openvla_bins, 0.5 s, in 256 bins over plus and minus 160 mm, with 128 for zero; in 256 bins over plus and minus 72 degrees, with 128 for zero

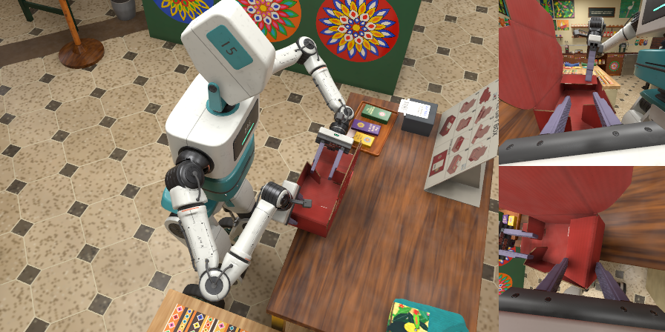R 161 152 1573, 35 27 90, -36 92 -14, 68. L 256 24 1656, -39 83 -41, -92 -36 14, 55. Base. Camera 2233, -2 -62 -78

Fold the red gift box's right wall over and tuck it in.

129 134 136 116 118 134 115 128 128 128 128 128 128 110 128 128 128
